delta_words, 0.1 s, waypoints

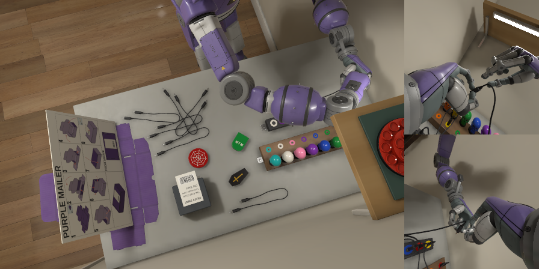R 507 912 373, 53 84 11, 36 -34 87, 13, tips 15 27 124, 15 66 125, 7 43 74, -10 40 66. L 525 965 380, -37 25 -90, -84 31 43, 0, tips 20 -35 107, 24 -54 108, 7 -45 63, -10 -43 56. Base. Camera 1181, 1 97 23, 100 -1 0

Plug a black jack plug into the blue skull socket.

R right 4 down 11 away 6 tipnear 6 cw 7 open 1t499500500i500501500m500500500r500500500 L away 1t501490494i497509494m500500501r500500500 B500500500
